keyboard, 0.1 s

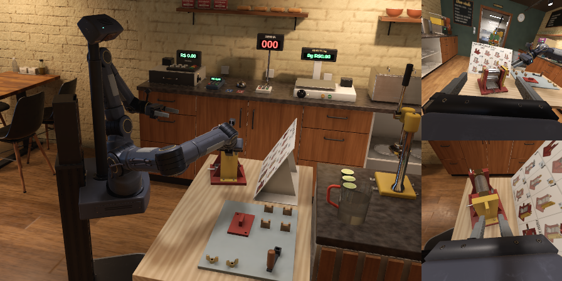R 112 699 1667, 14 66 74, 99 -4 -16, 30. L -181 620 1966, 94 7 -34, -33 -11 -94, 110. Base. Camera 886, 1 36 93, 100 -3 0

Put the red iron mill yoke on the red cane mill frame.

R> r2 s10 k1 e4
